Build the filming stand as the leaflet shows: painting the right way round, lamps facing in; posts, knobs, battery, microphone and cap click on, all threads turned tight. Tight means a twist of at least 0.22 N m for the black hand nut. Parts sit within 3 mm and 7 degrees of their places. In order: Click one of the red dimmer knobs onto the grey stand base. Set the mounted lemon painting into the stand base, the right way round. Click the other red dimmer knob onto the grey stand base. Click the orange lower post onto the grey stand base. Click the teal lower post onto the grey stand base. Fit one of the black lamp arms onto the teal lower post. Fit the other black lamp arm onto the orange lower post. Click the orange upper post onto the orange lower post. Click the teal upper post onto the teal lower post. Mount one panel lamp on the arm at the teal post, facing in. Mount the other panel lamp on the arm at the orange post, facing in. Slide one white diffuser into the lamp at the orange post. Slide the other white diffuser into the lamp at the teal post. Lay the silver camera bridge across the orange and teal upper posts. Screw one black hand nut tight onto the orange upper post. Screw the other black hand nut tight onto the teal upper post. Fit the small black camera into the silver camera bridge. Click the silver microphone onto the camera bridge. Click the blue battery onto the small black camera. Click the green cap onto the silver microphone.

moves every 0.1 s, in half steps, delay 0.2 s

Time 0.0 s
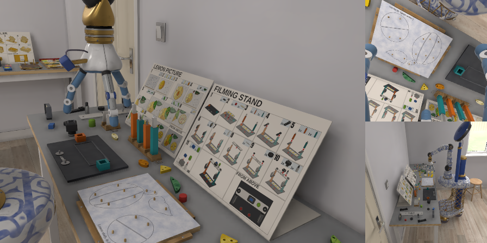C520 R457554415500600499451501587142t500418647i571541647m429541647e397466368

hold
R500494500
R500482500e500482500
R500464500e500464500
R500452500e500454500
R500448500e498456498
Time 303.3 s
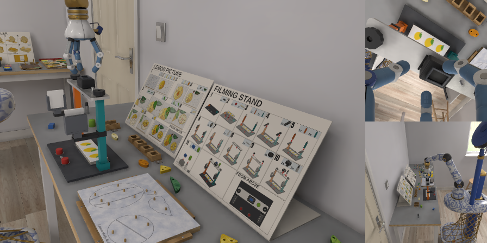C520 R419544500502600499555498417046t500469646i527516647m473516646e343456516

R451502622500502502500t500503500i497498500m503498500
R455516622t500506499i492496498m508496498
R459530621502498502500t500499501i502501501m499501501
R465542621t500503499i496497499m504498499
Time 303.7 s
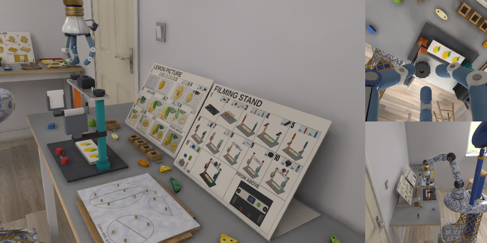C520 R409544524501600498554497416033t500475646i521512646m479512645e333453518

R468552616502496502500t500499501i503502501m498501501
R472562614502494502500m498501501
R474568611502494502500
R476570609502494500500i502501501
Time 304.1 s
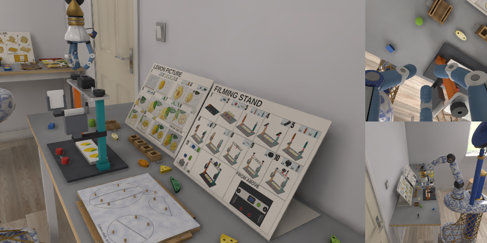C520 R401555549500600498556498417033t500475646i521512646m479512646e334455527

R478570607502492500500
R479572607504492500500
R480572609504492500500
R478572607502492500500
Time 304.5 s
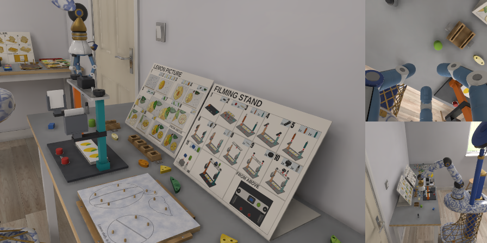C520 R396570572500600498561499420036t500474647i523513647m478513646e338462541

R478574607502492500500
R481574605504492500500
R484570594504494500500
R487560566504496500500
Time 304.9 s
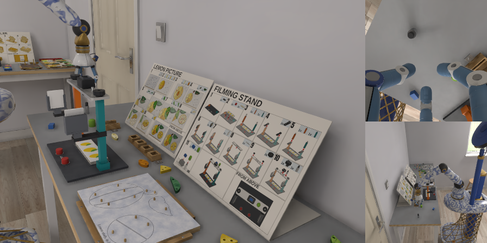C520 R391585595499600499565499424036t500474647i523513647m478513646e341474556

R492546537502496498500
R500526514
hold
hold
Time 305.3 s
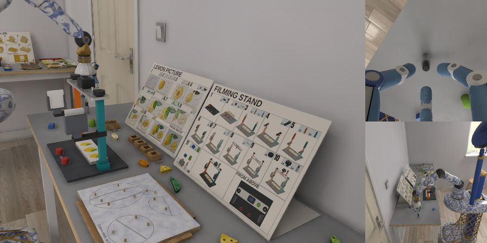C520 R389595604500600499567499425036t500474647i523513647m478513646e342482563

R500498500502500500500
R500502500
R499514494
R497530488
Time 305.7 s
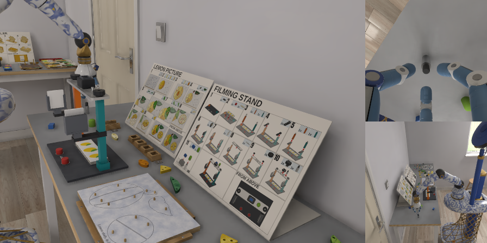C520 R389595605500600500567500425036t500474647i523513647m478513646e342482563

R497544488
R497552490
R500548496
R498540498
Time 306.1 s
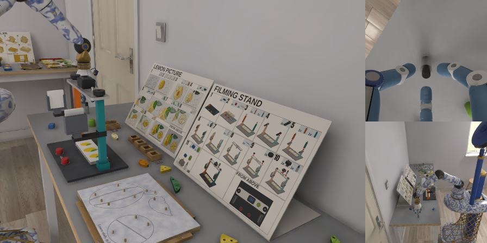C520 R388604603500600500567500425036t500474647i523513647m478513646e345485565

R500520500502500500500
R500506500
hold
hold
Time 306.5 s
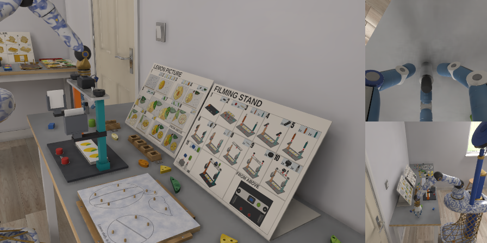C520 R388609602500600501567501426036t500474647i523513647m478513646e346488566

Rt500506500i495497500m504498500
Rt500511500i490494500m509495500
Rt500503499i496498498m503498499
Rt500508497i489494495m511494496
Rt500503500i497498500m502499500
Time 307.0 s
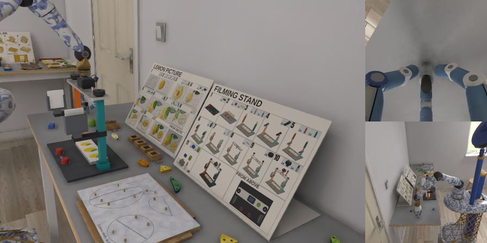C520 R388609603500600501567501425021t500482647i516509647m483510646e346488566

Rt500503501i499499501m502499501
Rt500501499i499499499m502499499
Rt500506496i490494494m511493494
Rt500509495i487493492m513492492
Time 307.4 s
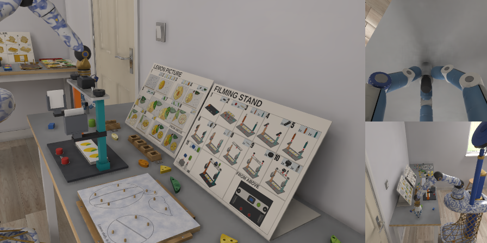C520 R388609603500600501567501425018t500483646i514508646m485509646e346488566

Rt500510496i486493493m513492493
R503486494500502500500t500510496
R506464483500508500500m514492493
R516438462500516500500t500511495i486493492m514492492
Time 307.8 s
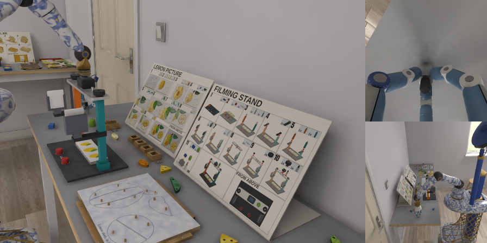C520 R388608602500600501566501425015t500484645i513507645m486508645e346488565

R527418435500524500500m515492492
R537410411498528500500t500512494i485492491m516491491
R541410399498530502500t500513493i483491489m518490489
R545414395498532502500t500514493i482490489
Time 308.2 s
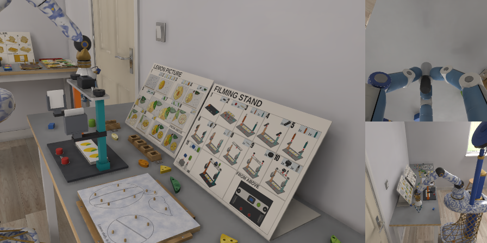C520 R394593590500600501554501416014t500485645i513507645m487508645e344476556

R545416393498532502500m518489488
R546416390498530500500
R546418390498530500500
R546420388498530502500
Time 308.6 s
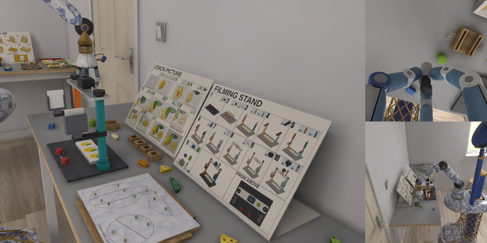C520 R403575568500600501534501406014t500485645i513507645m487508645e343465543

R546420390498530502500
R546422388498530500500
R544424389498530500500
R544426385498530500500
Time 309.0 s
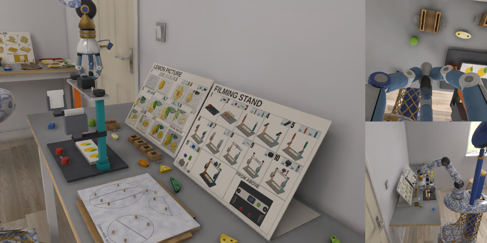C520 R413558544500600501512501401014t500485645i513507645m487508645e342460531

R543428383498530500500
R541432379498530500500
R537438377498528500500
R534450374498528500500
